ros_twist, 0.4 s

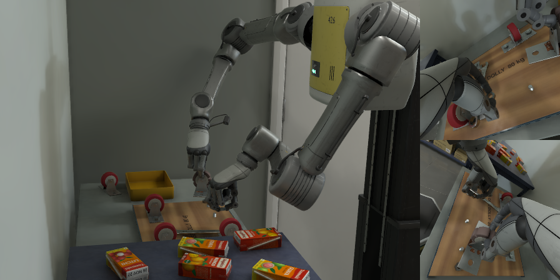R 387 -306 926, -1 0 -100, 31 95 0, 6, tips 17 35 122, 19 66 123, 7 49 68, -11 47 60. L 353 -145 870, 0 0 -100, -99 -16 0, 4, tips 17 -36 122, 18 -65 124, 7 -49 68, -11 -46 60. Base. Camera 688 1297 1445, -19 -95 -24, -98 19 2

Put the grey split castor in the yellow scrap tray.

right_twist: {linear: {x: 0.081, y: -0.131, z: 0.033}, angular: {x: 0.00, y: 0.00, z: -1.20}}
right_gripper: {position: 0.000}
right_thumb: {thumb_x: 0.000, thumb_y: 0.000, thumb_z: 0.000}
right_index: {index_x: 0.000, index_y: 0.000, index_z: 0.000}
right_middle: {middle_x: 0.000, middle_y: 0.000, middle_z: 0.000}
right_ring: {ring_x: 0.000, ring_y: 0.000, ring_z: 0.000}
left_twist: {linear: {x: 0.000, y: 0.000, z: 0.000}, angular: {x: 0.00, y: 0.00, z: 0.00}}
left_gripper: {position: 0.000}
left_thumb: {thumb_x: 0.000, thumb_y: 0.000, thumb_z: 0.000}
left_index: {index_x: 0.000, index_y: 0.000, index_z: 0.000}
left_middle: {middle_x: 0.000, middle_y: 0.000, middle_z: 0.000}
left_ring: {ring_x: 0.000, ring_y: 0.000, ring_z: 0.000}
cmd_vel: {linear: {x: 0.000, y: 0.000}, angular: {z: 0.000}}
